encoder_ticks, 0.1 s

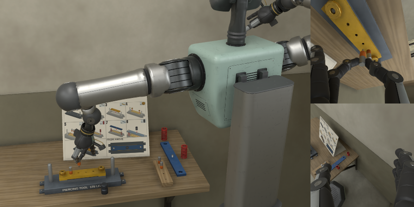R joints 56 131 -24 138 -34 31 -157, 412 -345 631, 71 33 -62, 51 -85 14, 126, tips 0 -75 145, 23 74 147, 0 74 147, -23 74 147. L joints 65 75 -93 107 -56 -32 63, 464 469 130, 26 21 -94, -61 80 1, 6, tips 0 12 144, 23 -85 142, 0 -11 146, -23 -82 144. Torso joints 905. Base. Camera -1102 933 1106, 81 -43 -41, -47 -88 1
2682,3543,1771,3618,1661,2396,258,126,0,-75,145,23,74,147,0,74,147,-23,74,147,2783,2905,990,3270,1406,1684,2763,6,0,12,144,23,-85,142,0,-11,146,-23,-82,144,905,0,0,2048

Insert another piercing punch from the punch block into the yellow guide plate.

2683,3544,1770,3618,1660,2397,258,126,0,-75,145,23,74,147,0,74,147,-23,74,147,2799,2893,936,3248,1454,1678,2759,0,0,-16,126,23,-88,140,0,32,114,-23,-81,144,904,0,0,2048
